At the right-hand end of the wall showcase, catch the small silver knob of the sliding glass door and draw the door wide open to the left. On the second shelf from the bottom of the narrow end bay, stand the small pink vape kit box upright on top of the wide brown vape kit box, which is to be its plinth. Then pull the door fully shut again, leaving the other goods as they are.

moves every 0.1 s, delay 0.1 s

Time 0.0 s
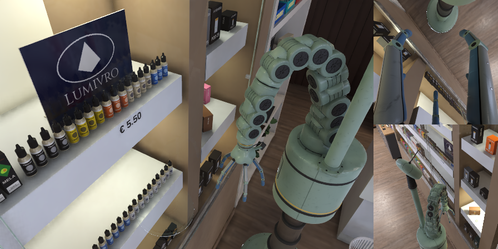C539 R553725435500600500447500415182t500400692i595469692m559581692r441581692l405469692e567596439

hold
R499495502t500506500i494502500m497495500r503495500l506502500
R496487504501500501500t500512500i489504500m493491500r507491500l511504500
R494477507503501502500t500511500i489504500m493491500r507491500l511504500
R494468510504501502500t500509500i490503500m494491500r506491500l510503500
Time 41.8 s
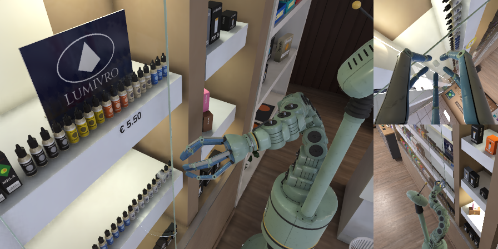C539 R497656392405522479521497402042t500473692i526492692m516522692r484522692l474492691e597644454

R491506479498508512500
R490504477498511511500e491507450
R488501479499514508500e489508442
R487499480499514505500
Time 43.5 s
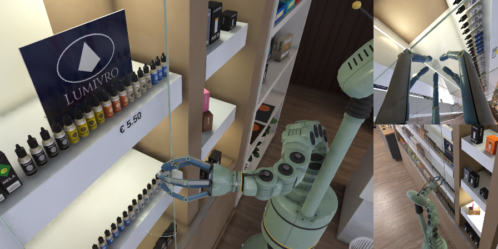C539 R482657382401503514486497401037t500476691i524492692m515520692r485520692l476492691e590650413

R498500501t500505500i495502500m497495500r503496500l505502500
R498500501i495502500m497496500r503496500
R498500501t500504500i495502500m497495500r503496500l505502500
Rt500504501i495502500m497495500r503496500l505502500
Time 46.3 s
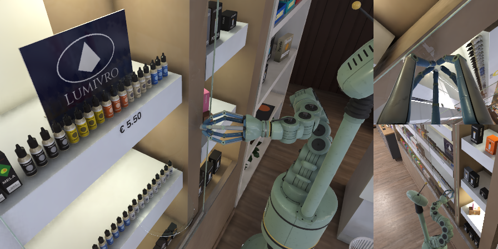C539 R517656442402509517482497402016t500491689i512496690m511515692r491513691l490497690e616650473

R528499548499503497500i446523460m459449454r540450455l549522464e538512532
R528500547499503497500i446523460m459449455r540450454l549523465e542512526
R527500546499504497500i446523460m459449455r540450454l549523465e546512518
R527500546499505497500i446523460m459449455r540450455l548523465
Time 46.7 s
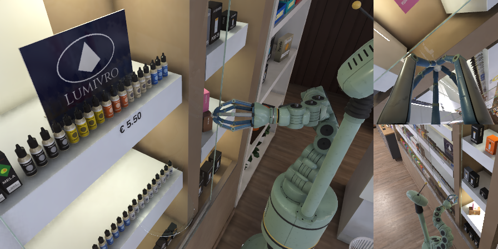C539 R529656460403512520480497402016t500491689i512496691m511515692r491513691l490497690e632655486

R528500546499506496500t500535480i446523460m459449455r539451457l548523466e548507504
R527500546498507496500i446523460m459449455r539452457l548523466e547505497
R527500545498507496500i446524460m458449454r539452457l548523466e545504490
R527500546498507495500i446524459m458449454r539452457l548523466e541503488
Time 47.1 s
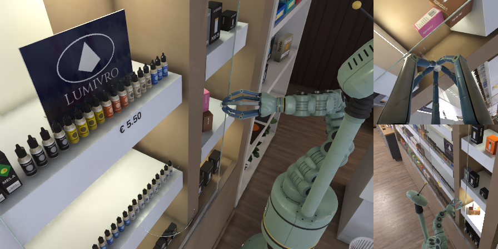C539 R539656478405516526473497404016t500491689i512496691m511515692r491512691l490497690e652659487

R528500547498508495500i446524459m458449454r539452458l547524466e534503488
R529500548498508495500i446524459m458449454r539452458l547524466e529502488
R529500549497509494500t500534481i445524459m458449454r539453458l547524467e524498494
R529500550497509494500i445524458m458449454r539453458l547524467e519496496
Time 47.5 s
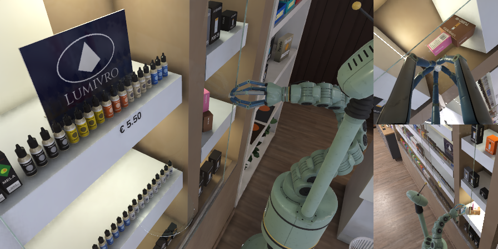C539 R550656495408523533465497406016t500491689i513496691m511515692r491512690l490497690e666662483

R529500549498509495500i445525458m458449454r539453459l546524467e516499499
R527500546498508496500i445525457m458449453r539453459l546524467e514499499
R525500542497507496500i445525457m458449454r539454460l546524468e511497502
R522500537497506497500t500534481i444525456m458449453r538454460l546524468e509498505
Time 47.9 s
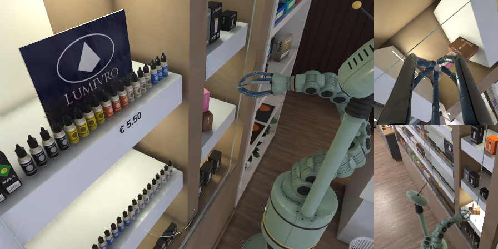C539 R562656514413529540457497410015t500491689i513496692m511515692r492511689l490497689e673663483

R519501532498505497500i444526456m458449453r538454460l546524468
R516501527498505497500i444526456m458449453r538455461l545524468
R514501524t500533481i444526455m458449453r538455461l545525468
R512501520498504498500i444526455m458449453r538455462l545525469
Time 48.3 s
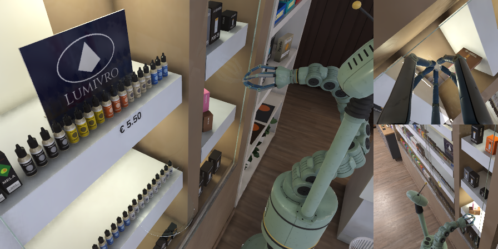C539 R570656527416532544453498412015t500490690i514496692m511515692r492511689l490497690e675665487

R510501517i444526455m458449453r538455462l545525469
R508501513498503498500t500533482i443526455m458449453r538455463l544525470
R506501510i443526455m458449453r538455463l544525470
R503501506i443527454m458449453r539456463l544525470
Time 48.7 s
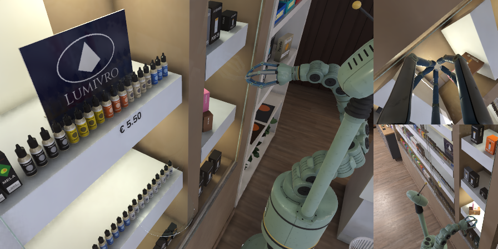C539 R574656533417532545452498412015t500490690i514496692m511515692r492511689l490497690e677666489

Ri443527454m458449453r539456463l544525470
Ri443527454m458449452r539456463l544525470
Ri443527453m458449452r539456463l543525470
Ri443527453m458449452r539456463l543525471
Rt500532482i443527453m457449452r539456464l543525471
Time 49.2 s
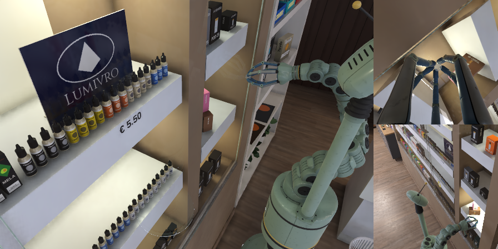C539 R574656534417532545451498413015t500490690i514496692m511515692r492511689l490497690e677666489

R500501500498502499500t500525487i454522467m465459467r530465475l534517480
Rt500509496i483509492m487485492r512487494l512507495
R500501499t500499500i501500500m500501500r500500501l500500501
R500501498t500499500i501500500m501501500r499501500l499500500
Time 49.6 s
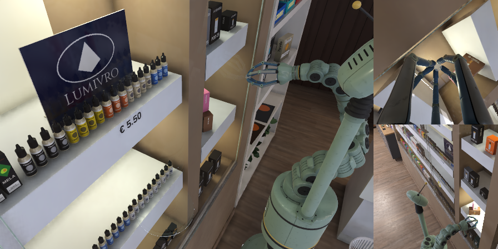C539 R574656534417532546451498413016t500490690i514495692m511515692r492511689l490497690e677666489

R500501497t500499500i502500500m501501500r499501500l499500500
R504501495t500499499i501500499m501501499r499501499l499500499
R511500492t500495499i506498498m503504499r497504500l495498499
R519499487t500487500i510497499m505507500r493510501l488496500
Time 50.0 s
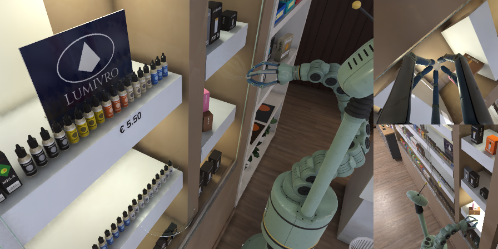C539 R575656533418534546450497414022t500486691i517494693m512517692r490514690l486495691e677665488

R524498483t500480501i514495500m508511500r490514502l481494500
R526497482t500480501i515495500m509512500r488516501l481494501
R524496482t500486501i513496500m508510500r491513501l486495501
R519497486r495507500
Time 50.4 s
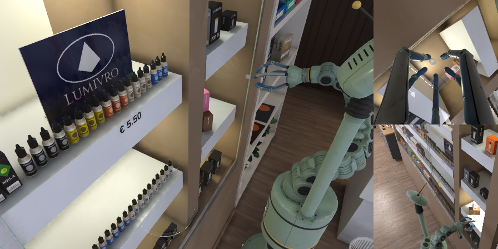C539 R584656526418533547450497414056t500466691i531490692m520528692r480527691l468490691e685666484

R512497490r499501500
R506498495m500501499
R502499498
hold
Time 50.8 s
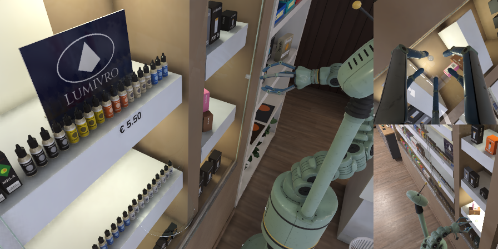C539 R590655521418534547450497414070t500459692i539487692m524533692r476534691l461487692e690665480

hold
hold
hold
hold
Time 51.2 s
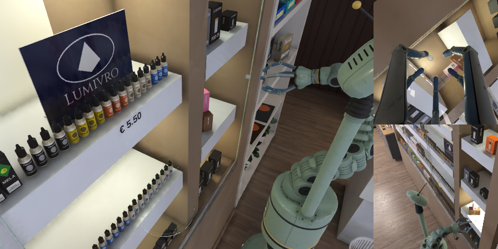C539 R590655521418534546450497414070t500459692i539487692m524533691r476533691l461487692e690665480

hold
hold
hold
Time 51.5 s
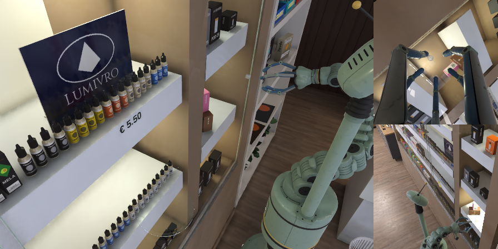C539 R590654521418534546450497414070t500459692i539487692m524533691r476533691l461487692e690665480

hold
hold
hold
hold
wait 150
done
